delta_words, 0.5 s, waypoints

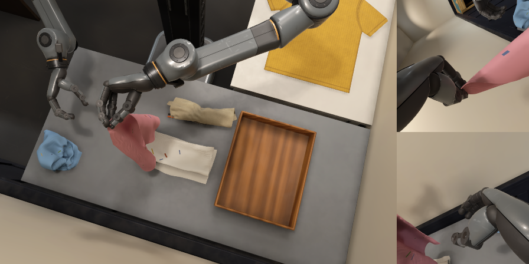R -391 908 264, 67 43 -61, -68 0 -74, 43, tips 17 17 123, 26 76 125, 6 77 125, -15 77 121. L -205 670 163, -37 17 -91, 93 0 -37, 0, tips 14 -43 123, 24 -50 125, 6 -51 125, -13 -48 121. Base. Camera 1165, 0 98 20, 100 0 0

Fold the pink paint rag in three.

R right 0 tipaway 0 close 1t500500500i500500500m500500500r500500500 L away 1 tipaway 0t506477489i499517492m500508496r500499500 B500500500
